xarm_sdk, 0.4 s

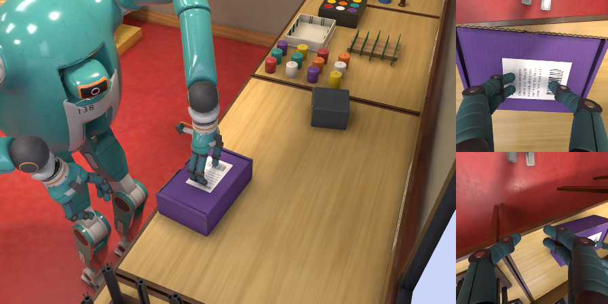R 403 -255 123, 11 37 -92, -5 93 37, 35, tips 0 -27 146, 12 26 147, -12 26 147. L 534 6 96, 0 1 -100, -9 100 1, 54, tips 0 36 146, 12 -35 147, -12 -35 147. Base. Camera 1057 -641 933, -42 60 -68, 82 57 -1
right.set_servo_cartesian([402.6, -254.8, 123.3, 158.3, 6.6, -179.7])
right.set_gripper_position(239)
right.move_thumb(0.0, -26.7, 145.6)
right.move_index(11.5, 26.1, 146.6)
right.move_middle(-11.5, 25.6, 146.6)
left.set_servo_cartesian([533.8, 5.8, 95.9, 179.2, 0.1, -174.7])
left.set_gripper_position(365)
left.move_thumb(0.0, 36.2, 145.5)
left.move_index(11.5, -35.0, 146.8)
left.move_middle(-11.5, -35.1, 146.8)
base.move(0.0, 0.0, 0.0)

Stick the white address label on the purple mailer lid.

right.set_servo_cartesian([402.5, -254.6, 123.7, 158.3, 6.7, -179.7])
right.move_thumb(0.0, -26.8, 145.4)
right.move_index(11.5, 26.1, 146.4)
right.move_middle(-11.5, 25.8, 146.4)
left.set_servo_cartesian([535.2, 3.6, 88.8, 179.8, 0.1, -174.6])
left.set_gripper_position(366)
left.move_thumb(0.0, 36.7, 145.2)
left.move_index(11.5, -35.2, 146.9)
left.move_middle(-11.5, -35.3, 146.6)
base.move(0.0, 0.1, 0.0)
